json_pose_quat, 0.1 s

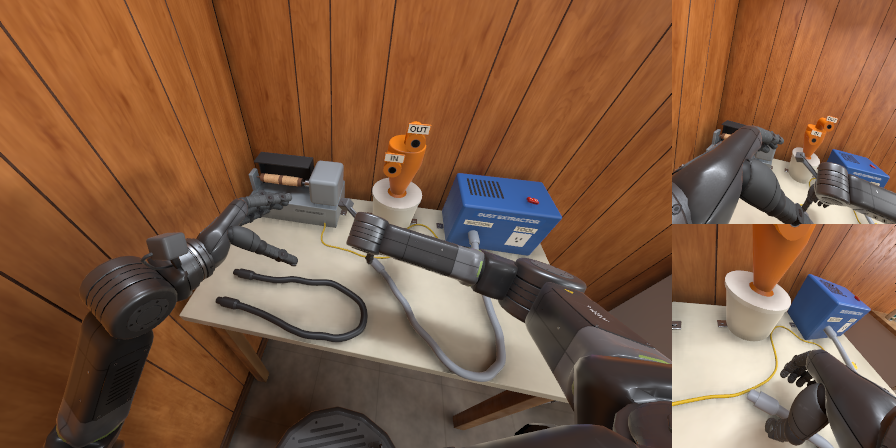R 479 -203 895, 15 7 -99, 40 -92 -1, 60, tips 15 9 124, 21 85 126, 4 84 125, -12 85 121, -27 87 109. L 381 22 1143, 16 -86 -48, -96 -2 -28, 96, tips 15 12 123, 21 -106 124, 4 -106 125, -13 -107 122, -28 -104 102. Base. Head -9 46. Camera 73 -13 1463, 68 -11 -72, -16 -99 0
{"right": {"position": [0.479, -0.203, 0.895], "rotation": [0.021, -0.976, -0.203, -0.079], "gripper": 0.060, "thumb": [0.015, 0.009, 0.124], "index": [0.021, 0.085, 0.126], "middle": [0.004, 0.084, 0.125], "ring": [-0.012, 0.085, 0.121], "little": [-0.027, 0.087, 0.109]}, "left": {"position": [0.381, 0.022, 1.143], "rotation": [0.256, 0.564, -0.650, 0.440], "gripper": 0.096, "thumb": [0.015, 0.012, 0.123], "index": [0.021, -0.106, 0.124], "middle": [0.004, -0.106, 0.125], "ring": [-0.013, -0.107, 0.122], "little": [-0.028, -0.104, 0.102]}, "base": [0.000, 0.000, 0.000], "head": [-0.159, 0.800]}

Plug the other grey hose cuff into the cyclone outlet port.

{"right": {"position": [0.479, -0.203, 0.891], "rotation": [0.019, -0.976, -0.205, -0.077]}, "left": {"position": [0.382, 0.022, 1.143], "rotation": [0.255, 0.564, -0.650, 0.441]}}
